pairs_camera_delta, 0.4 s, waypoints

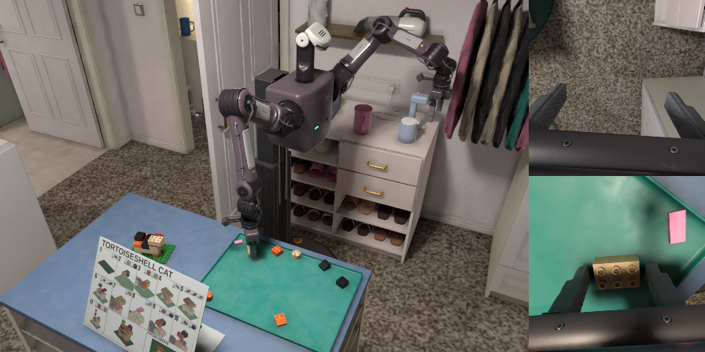R -47 272 1667, 3 82 57, -18 -55 81, 62. L 714 -262 1871, 3 82 57, 57 -48 67, 110. Base. Camera 2036, -3 -82 -57

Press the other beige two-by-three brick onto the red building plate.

R: position x=+1 y=-1 z=+1 grip=-40 | L: position x=+0 y=-1 z=+0 rotation rx=+0.1 ry=+0.0 rz=+0.0 | base forward=+0 left=+0 turn_left=+0.0
